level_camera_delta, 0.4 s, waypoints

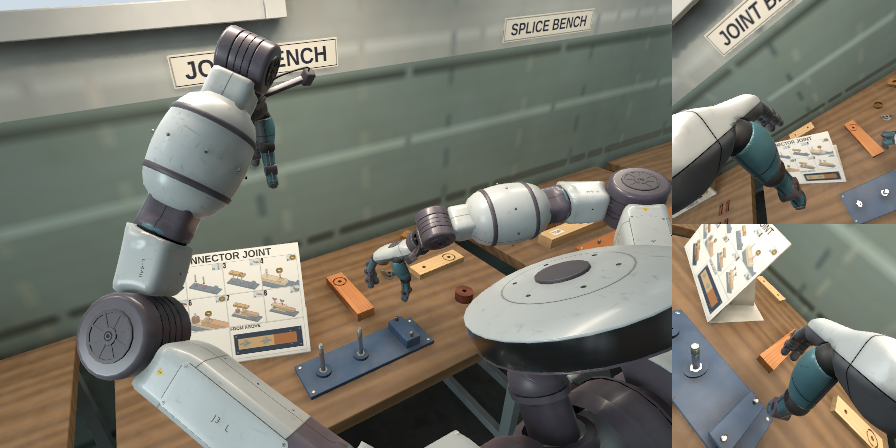R 101 710 923, -2 100 0, -74 -2 68, 86, tips 21 6 153, 34 112 155, 9 112 154. L -175 295 802, 0 100 0, 45 0 -89, 119, tips 21 14 152, 30 -130 154, 6 -130 154. Base. Camera 1702, -3 48 88, 100 7 0

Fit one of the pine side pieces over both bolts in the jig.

R588518624499516499496t500501500i500498500m500497500 L500500500 B500500500
